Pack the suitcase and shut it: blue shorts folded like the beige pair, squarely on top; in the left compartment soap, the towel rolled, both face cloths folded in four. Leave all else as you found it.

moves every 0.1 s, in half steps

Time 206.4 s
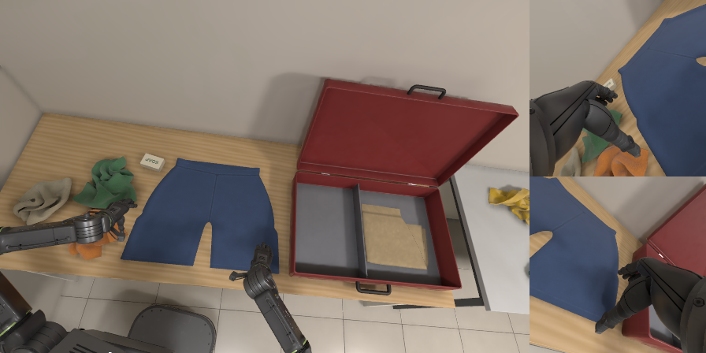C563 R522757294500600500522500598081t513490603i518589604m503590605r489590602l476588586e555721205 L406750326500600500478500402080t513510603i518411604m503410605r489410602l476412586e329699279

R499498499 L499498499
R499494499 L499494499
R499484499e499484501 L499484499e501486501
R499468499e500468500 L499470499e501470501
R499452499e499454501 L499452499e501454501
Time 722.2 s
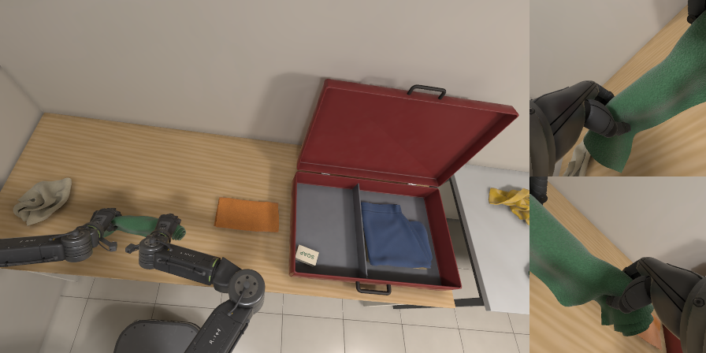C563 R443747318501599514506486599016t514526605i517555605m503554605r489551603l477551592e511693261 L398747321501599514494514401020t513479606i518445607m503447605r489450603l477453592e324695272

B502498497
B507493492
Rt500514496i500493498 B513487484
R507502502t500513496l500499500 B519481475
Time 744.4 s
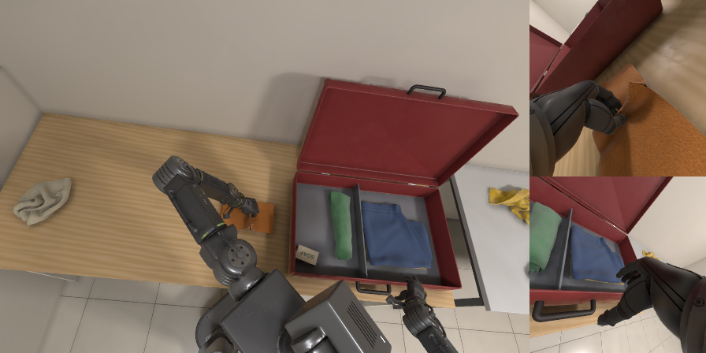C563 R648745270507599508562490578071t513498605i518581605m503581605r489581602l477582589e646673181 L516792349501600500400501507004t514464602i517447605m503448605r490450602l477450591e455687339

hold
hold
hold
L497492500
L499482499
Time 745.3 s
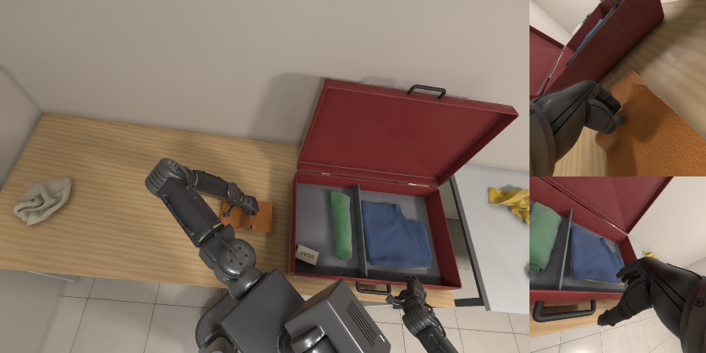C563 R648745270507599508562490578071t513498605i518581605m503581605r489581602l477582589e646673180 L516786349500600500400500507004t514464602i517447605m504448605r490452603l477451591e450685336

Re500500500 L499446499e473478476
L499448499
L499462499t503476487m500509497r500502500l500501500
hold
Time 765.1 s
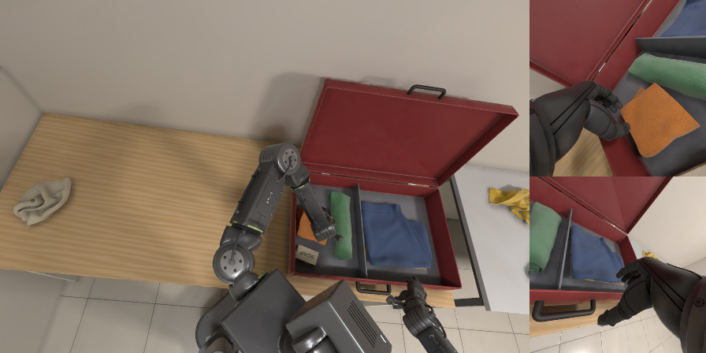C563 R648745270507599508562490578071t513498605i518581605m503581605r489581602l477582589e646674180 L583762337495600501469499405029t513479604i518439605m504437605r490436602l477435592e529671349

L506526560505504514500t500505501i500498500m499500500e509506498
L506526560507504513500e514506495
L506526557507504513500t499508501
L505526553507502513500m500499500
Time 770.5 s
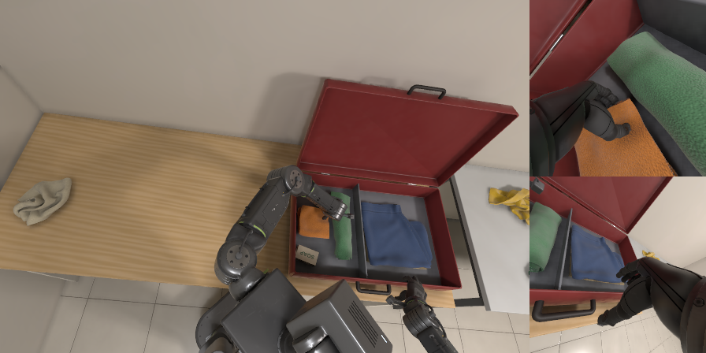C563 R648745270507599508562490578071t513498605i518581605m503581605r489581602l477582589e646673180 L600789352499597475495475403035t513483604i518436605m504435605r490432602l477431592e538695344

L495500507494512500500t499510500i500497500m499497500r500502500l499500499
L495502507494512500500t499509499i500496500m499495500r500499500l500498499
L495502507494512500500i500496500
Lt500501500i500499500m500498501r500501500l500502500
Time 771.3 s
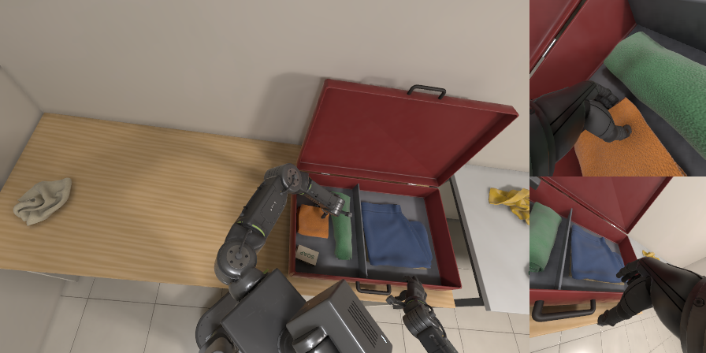C563 R648745270507599508562490578071t513498605i518581605m503581605r489581602l477582589e646673180 L599789354496596471487471405026t513478603i517441604m504438604r490439602l477437591e536695345

Lt500492499i500506500m500505500r500506500l500506500
Lt500501501m500504501r500507500l500507500
Lt499503501i500501501r500506500l500506500
Lt499503501r500505500l500505500
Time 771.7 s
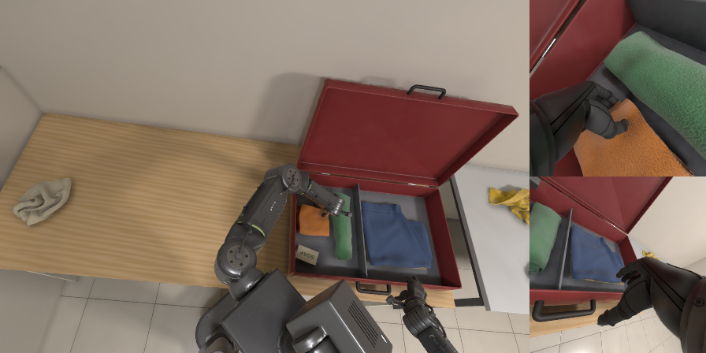C563 R648745270507599508562490578071t513498605i518581605m503581605r489581602l477582589e646673180 L599789354496596471487471405017t514474603i517446604m503443605r490445602l477444591e536695345

Lt499503501m500502500r500504500l500504500
Lt499503501
hold
Lr500502500l500501500
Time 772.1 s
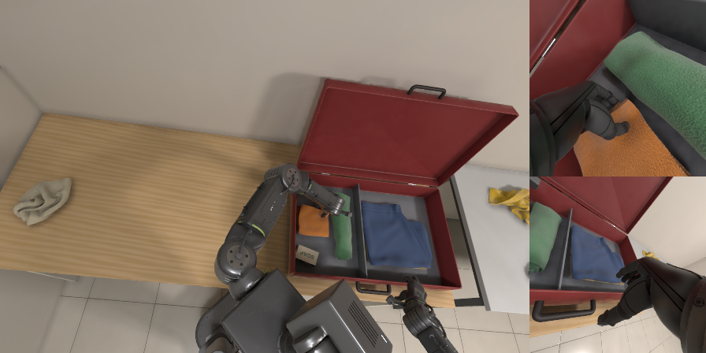C563 R648745270507599508562490578071t513498605i518581605m503581605r489581602l477582589e646673180 L599790354496596471487471405019t513477604i517446605m503445605r490449603l477448591e536695345

hold
Lt500501501
Lm500500501
Ll500501500
Lm500501501r500502499
L497500500494500500500l500502500
L498500504481498503500i500501501m500501500
L498498510469498504500m500501500r500502500
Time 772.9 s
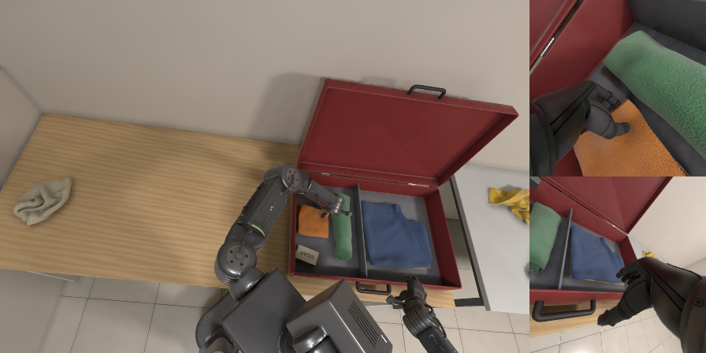C563 R648745270507599508562490578071t513498605i518581605m503581605r489581602l477582589e646673180 L599789354496595468487468406020t513478605i517446605m503446605r490451602l477450591e535696345

L499496514459498505500t499499500
L499496514460500504500i500502500m500501500r500502500l500501500
L499494514467500503500t500497499m500501500r500502500
L500494511476500500500l500502500
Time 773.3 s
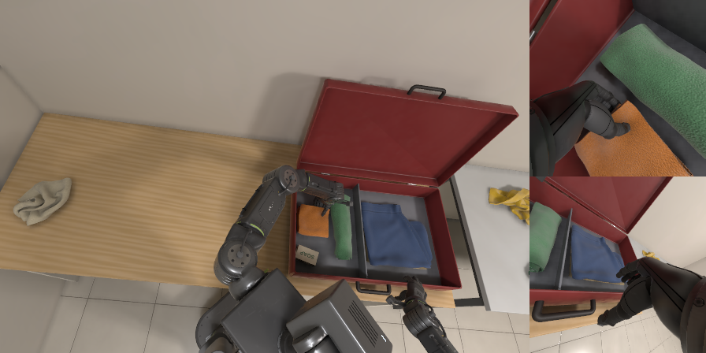C563 R648745270507599508562490578071t513498605i518581605m503581605r489581602l477582589e646673180 L599789355493586449489448415018t513479605i517448606m503447605r490452602l477451591e535699345

L500490511483500499500m500501500
L498486513t500498500r500501500
L498478513500500500500
L497470508510500499500
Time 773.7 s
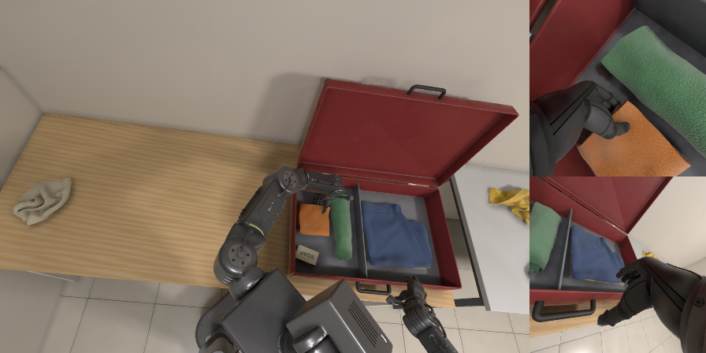C563 R648745270507599508562490578071t513498605i518581605m503581605r489581602l477582589e646673180 L599787357493582443489442419017t513477604i517448606m503448605r490453602l477453591e535700344

L496462504516500499500i500501500e494458514
L493458495520500498500l500499501e487454518
L491454490524502497500t500503500i500495500m500495500r500493501l499492501e484444518
L485452481528502496500t500509500i500488500m500488500r500487500l499484501e477446519
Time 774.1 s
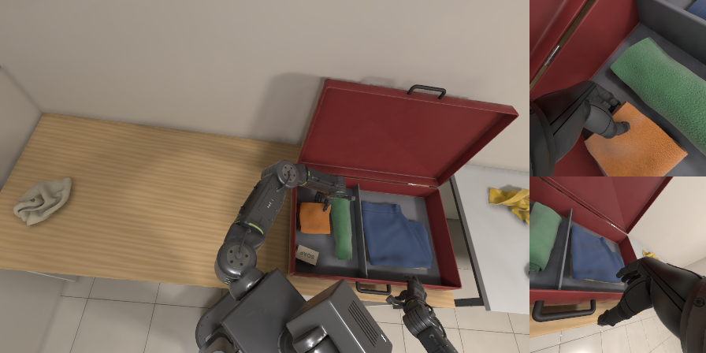C563 R648745270507599508562490578071t513498605i518581605m503581605r489581602l477582589e646673180 L599781358494587452488451414017t513478605i517448606m503447605r489452603l477451592e533693347

L483450475531504496500t500511500i500485500m500485500r500484500l500481500e484444515
L480450472534504496500
L479450471534504496500r500491499l501492499
L479450471533502494500r500494499
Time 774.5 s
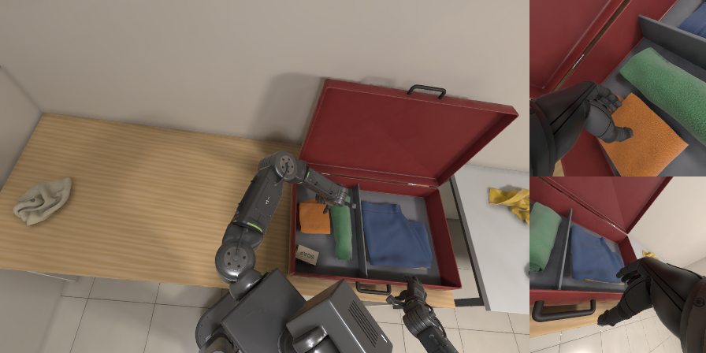C563 R648745270507599508562490578071t513498605i518581605m503581605r489581602l477582589e646673180 L596773354496595469485469406042t513488605i517433606m503433605r489437603l476432592e529684350

L480450469533502494500
L481456474528502496500
L487470482520502498500r500499500
L492486491
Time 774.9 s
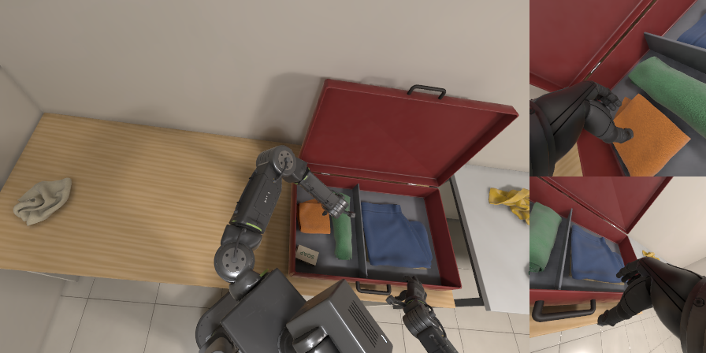C563 R648745270507599508562490578071t513498605i518581605m503581605r489581602l477582589e646673180 L593766351498599485484485402043t513489605i517433606m503432605r489432602l477431592e528678350

hold
hold
hold
L495512513491498502500t500495500i500505500m500505500r500504500l500504500
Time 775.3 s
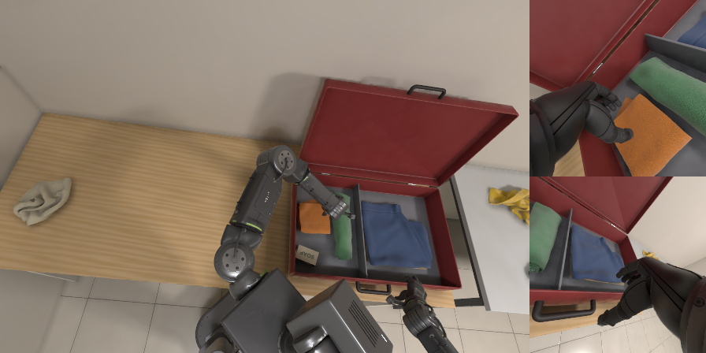C563 R648745270507599508562490578071t513498605i518581605m503581605r489581602l477582589e646673180 L593766351498599486484486402043t513489605i517433606m503432605r489432602l477431592e528678350

L493526525483494502500r500505500
L491538538477492502500t500495500i500506500m500505500l500504500
L490542542476490500500m500501500r500504500l500504500
L491542544476490500500t500487497i500508498m500503499
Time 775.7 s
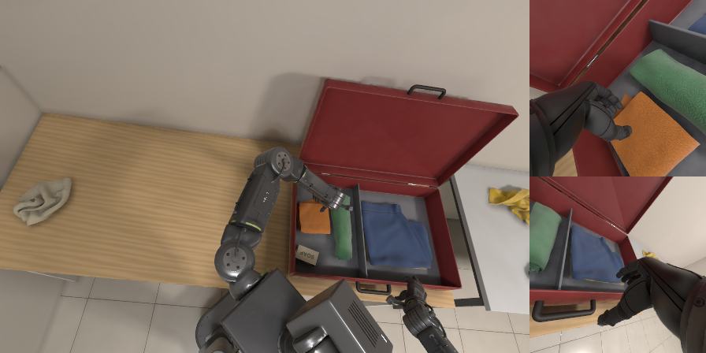C563 R648745270507599508562490578071t513498605i518581605m503581605r489581602l477582589e646673180 L592772356497597474488474404032t513483605i517439606m503437605r489438602l477436592e526682351

L490542542477490502500t500497500i500502500m500501500l500502500
L491542538477490502500t500501500i500499500m500502500e504534496
L493538534477490502500t500505501e510530493
L493536525e510530493
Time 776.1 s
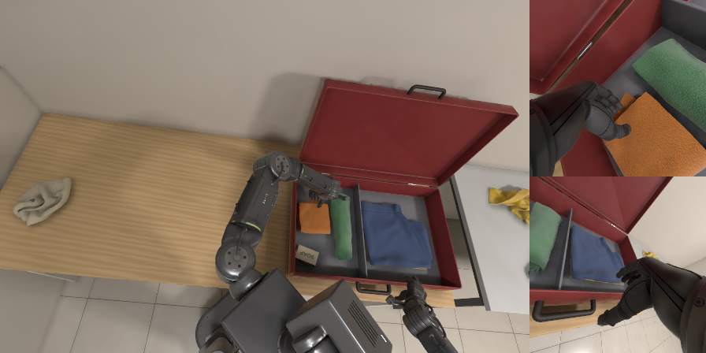C563 R648745270507599508562490578071t513498605i518581605m503581605r489581602l477582589e646673180 L591779362497592461494461408029t513481604i517440606m503439605r489439602l477437592e526687351

L495532518
L495530510
L497526503500500500500
L497524500
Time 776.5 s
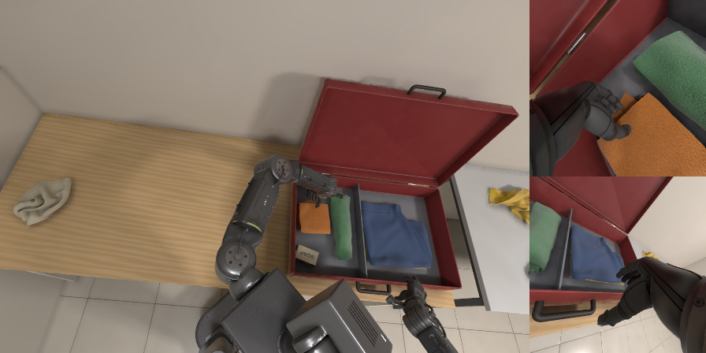C563 R648745270507599508562490578071t513498605i518581605m503581605r489581602l477582589e646673180 L591784363498591459495459409030t513482604i517439606m503439605r489439602l477437592e527691350

L499522499
L497520500
L497518500
L499516499
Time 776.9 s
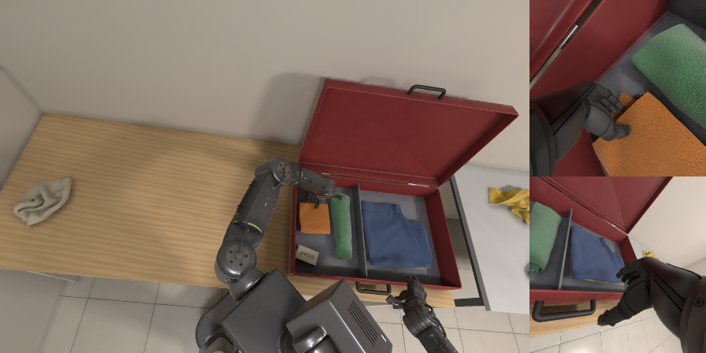C563 R648745270507599508562490578071t513498605i518581605m503581605r489581602l477582589e646673180 L591787364497591459495459409030t513482604i517439606m503439605r489439602l477437592e528694349

L499514499
L499510499
hold
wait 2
L497498497t500503500i500496500m500496500r500497500l500497500
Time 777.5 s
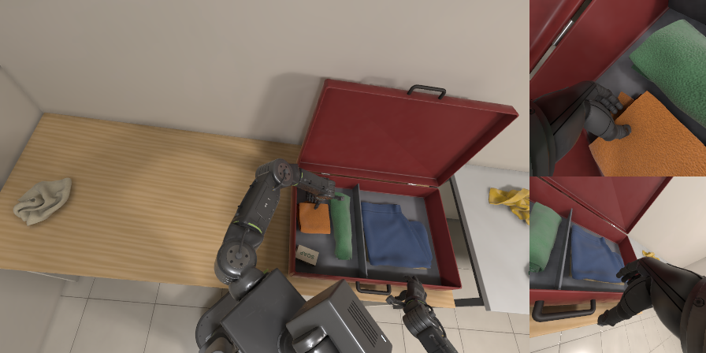C563 R648745270507599508562490578071t513498605i518581605m503581605r489581602l477582589e646673180 L591789364498591460495459409029t513482604i517440605m503440605r489439602l477437592e529695348

L497496494i500495500
L497496494m500495500
L499498493t500499500i500499500m500498500r500502500l500503500
L499502493t500491499i500505500m500503500r500507500l500507500
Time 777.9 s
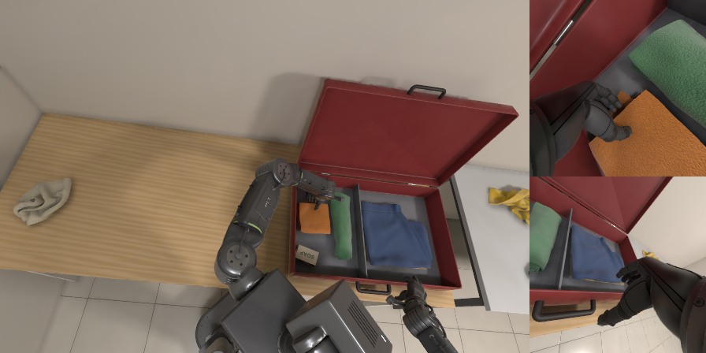C563 R648745270507599508562490578071t513498605i518581605m503581605r489581602l477582589e646673180 L591788363498591460495460409035t513484604i517437605m503436605r489437602l477436592e529695349

L498502491t501482496i500510498m500506499
L496504490t500497500i500504500m500504500r500503500l500502500
L496502490t500499501i500504500m500504500r500503500l500503500
L498502491m500503501l500502500
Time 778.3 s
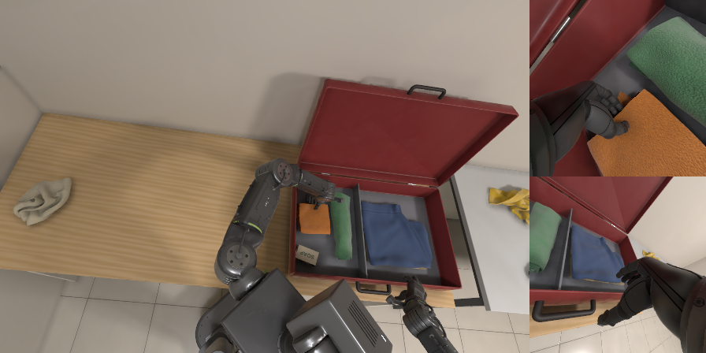C563 R648745270507599508562490578071t513498605i518581605m503581605r489581602l477582589e646673180 L591789361498591460495460409021t513476604i517444605m503441605r489443602l477441592e529695349

L498502491t500499501i500503501m500504501r500505500l500505500
L498502491t500498500i500503500m500504500
L498500491t500496500i500504500m500505500r500505500l500505500
L498496491t500496500i500505500m500505500r500505500l500506500
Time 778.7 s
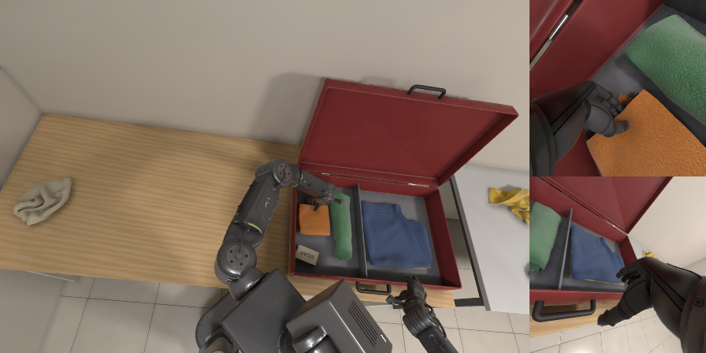C563 R648745270507599508562490578071t513498605i518581605m503581605r489581602l477582589e646673180 L591789360498591460495459409014t513474604i517448605m503446605r489448602l477447592e529695349

L498492491t500496500m500505500r500505500l500506500
L496490490t500495500i500505500m500505500r500505500l500506500
L498490489t500495500i500506500m500505500r500505500l500506500
L498490491t499494500i500506500m500505500r500505500l500506500
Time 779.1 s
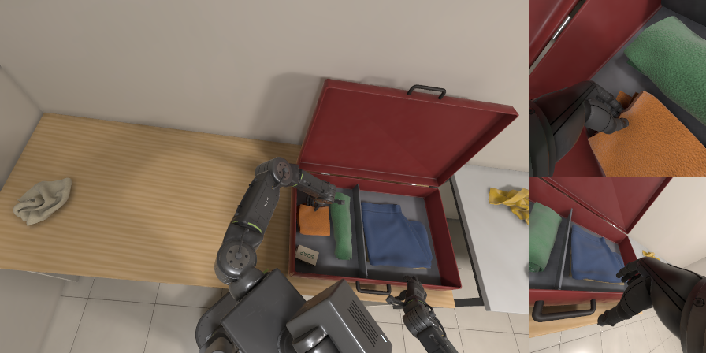C563 R648745270507599508562490578071t513498605i518581605m503581605r489581602l477582589e646673180 L591788359498591460495460409006t513471605i517453606m503452606r489454602l476454592e528694349

Lt499494500i500506500m500505500r500505500l500506500
L497494497t500492499i500508498m500506499r500505500l501505500
L499494499t500490499i500508498m500506500r500505500
Lt500495498m500506499r500504500
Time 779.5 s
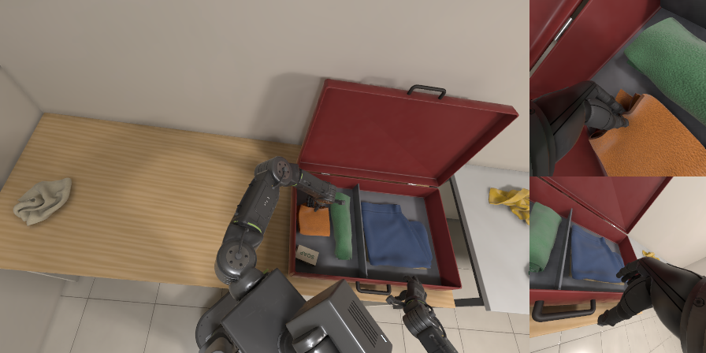C563 R648745270507599508562490578071t513498605i518581605m503581605r489581602l477582589e646673180 L591787358497591460495459409002t513470607i518454606m503456607r489460602l477459592e528693349

Li500504499m500507499
Lt501479493i499511496m501506497
Lt503466486i498516493m501507495
Lt504457480i497520490m501509494
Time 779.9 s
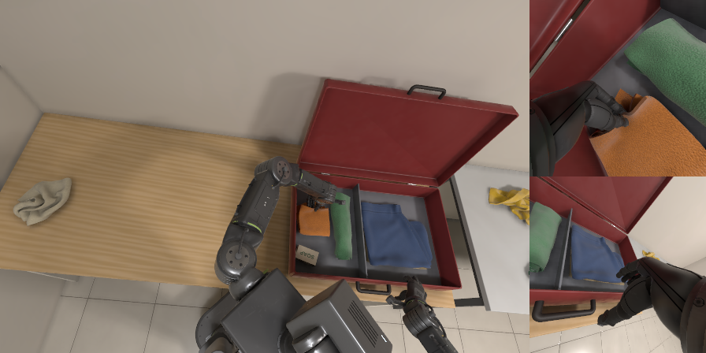C563 R648745270507599508562490578071t513498605i518581605m503581605r489581602l477582589e646673180 L591787358497591459495459409000t513469606i518456606m503457606r489462602l477460592e528693349

hold
L497498500
hold
Li497523489
L499496499
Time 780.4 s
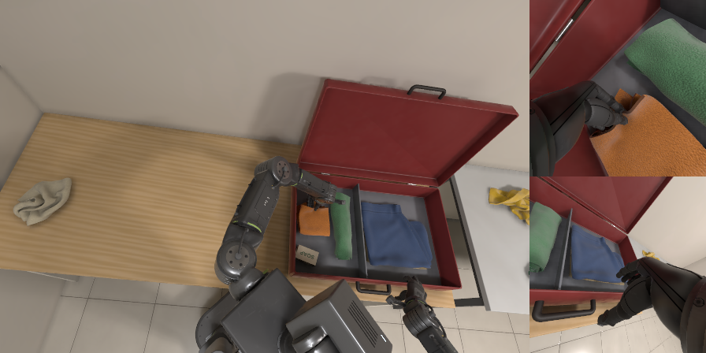C563 R648745270507599508562490578071t513498605i518581605m503581605r489581602l477582589e646673180 L591787359498591459495459409000t513467606i518454607m501457606r489462602l477460592e528693349

L497490497e503490500
L497482494
L496478493
L495476491
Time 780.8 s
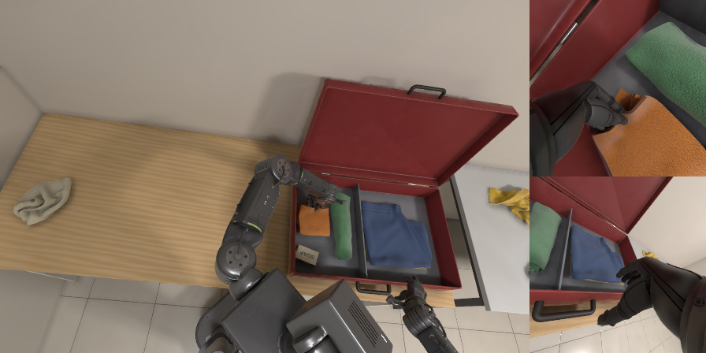C563 R648745270507599508562490578071t513498605i518581605m503581605r489581602l477582589e646673180 L590784358498591460495460409000t513467606i518454607m501457606r489462602l477460592e528691350

L496472490503500500500
L495470488506500500500
L495468486507502499500
L496466484507500499500
